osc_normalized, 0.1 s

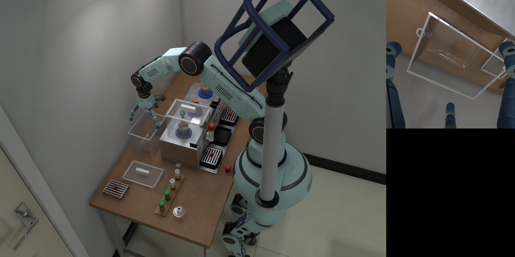R 583 -100 907, 0 0 -100, 3 100 0, 142, tips 0 -87 143, 75 43 144, -75 43 144. Base. Camera -87 936 2078, 26 -64 -72, -93 -36 -2

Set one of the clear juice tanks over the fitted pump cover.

[-0.001, 0.003, -0.060, 0.000, 0.000, 0.000, -1.00, 0.000, 0.009, -0.002, -0.007, -0.003, 0.001, 0.000, 0.000, 0.000, 0.000, 0.000, 0.000]
